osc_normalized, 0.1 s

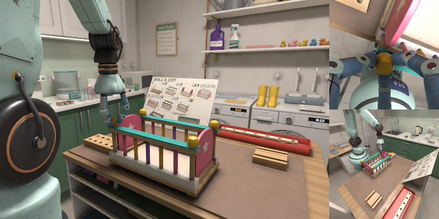R 312 143 172, 0 -1 -100, -15 -99 1, 21, tips 0 -19 145, 16 10 147, -15 10 146. Base. Camera -90 -329 354, 81 54 -24, 55 -84 -1

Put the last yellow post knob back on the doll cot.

[0.003, -0.004, 0.000, 0.001, -0.004, -0.332, 0.90, 0.000, -0.031, 0.013, 0.051, 0.031, 0.032, -0.049, 0.031, 0.025, 0.000, 0.000, 0.000]
